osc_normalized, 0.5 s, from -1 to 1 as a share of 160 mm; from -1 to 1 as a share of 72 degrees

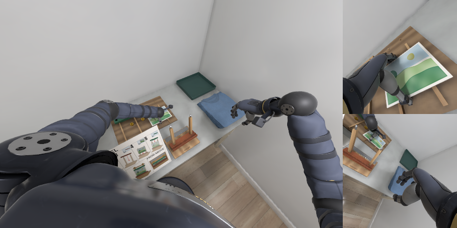R 500 -160 1139, 5 -16 -99, 64 76 -9, 34, tips 15 22 124, 24 71 125, 6 72 125, -10 40 66, -22 39 60. L 559 336 801, 1 0 -100, -60 -80 -1, 96, tips 15 24 117, 21 -118 118, 4 -117 119, -13 -117 116, -28 -107 100. Base. Head 22 55. Camera 116 27 1586, 53 22 -82, 38 -93 0

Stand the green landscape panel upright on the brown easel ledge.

[0.153, 0.066, 0.070, -0.019, 0.021, -0.094, 0.30, 0.000, 0.000, 0.000, 0.000, 0.000, 0.000, 0.000, 0.000, 0.000, 0.000, 0.000, 0.000, 0.000, 0.000, 0.000, 0.008, -0.016, 0.158, 0.002, -0.004, -0.004, -1.00, 0.000, 0.000, 0.000, 0.000, 0.000, 0.000, 0.000, 0.000, 0.000, 0.000, 0.000, 0.000, 0.000, 0.000, 0.000, 0.000, 0.000, 0.000, 0.000, 0.000]
